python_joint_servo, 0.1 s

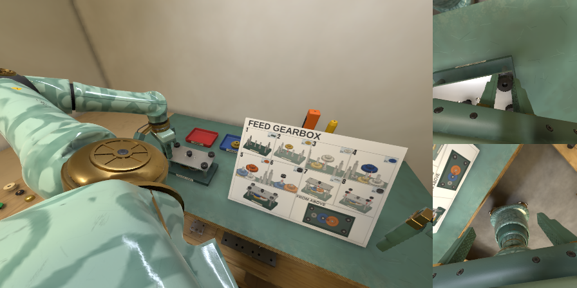R joints 123 18 -96 107 -101 103 -126, 411 -27 249, 0 0 -100, 0 -100 0, 110. L joints 80 128 -93 118 115 -81 26, 178 584 98, 0 0 -100, -25 97 0, 25. Torso joints 277. Base. Head 62 39. Camera 132 76 523, 37 69 -63, 88 -47 0
right.servo_j([2.148, 0.319, -1.682, 1.863, -1.756, 1.790, -2.193])
right.gripper.move(0.110)
left.servo_j([1.402, 2.242, -1.618, 2.063, 2.016, -1.410, 0.460])
left.gripper.move(0.025)
torso.move(0.277)
base.move(0.000, 0.000, 0.000)
head.move(1.082, 0.677)

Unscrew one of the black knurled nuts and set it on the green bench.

right.servo_j([2.144, 0.318, -1.683, 1.863, -1.758, 1.787, -2.192])
left.servo_j([1.308, 2.242, -1.588, 2.068, 2.008, -1.325, 0.956])
left.gripper.move(0.000)
torso.move(0.278)
